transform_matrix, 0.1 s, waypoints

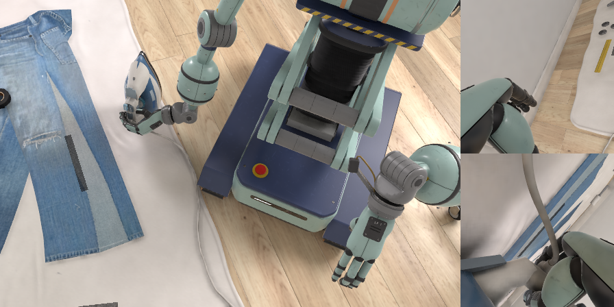R 198 -575 100, -18 -98 -12, 93 -13 -33, 10, tips 19 33 123, 22 67 124, 5 49 123, -12 56 122. L 510 151 474, 0 0 -100, -100 0 0, 96, tips 15 12 123, 21 -106 124, 4 -106 125, -13 -107 122. Camera 886 -38 1347, -49 -12 -87, -38 92 9
right matrix: -0.308 0.934 -0.180 0.198 0.172 -0.132 -0.976 -0.575 -0.936 -0.331 -0.120 0.100; gripper: 0.010; thumb: 0.019 0.033 0.123; index: 0.022 0.067 0.124; middle: 0.005 0.049 0.123; ring: -0.012 0.056 0.122
left matrix: 0.001 -1.000 -0.002 0.510 -1.000 -0.001 0.000 0.151 0.000 0.002 -1.000 0.474; gripper: 0.096; thumb: 0.015 0.012 0.123; index: 0.021 -0.106 0.124; middle: 0.004 -0.106 0.125; ring: -0.013 -0.107 0.122

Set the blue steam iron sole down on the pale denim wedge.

right matrix: -0.229 0.950 -0.214 0.190 0.188 -0.172 -0.967 -0.579 -0.955 -0.262 -0.139 0.108; gripper: 0.000; thumb: 0.018 0.059 0.112; index: 0.020 0.046 0.118; middle: 0.005 0.044 0.121
left matrix: 0.001 -1.000 -0.001 0.511 -1.000 -0.001 -0.001 0.152 0.001 0.001 -1.000 0.474
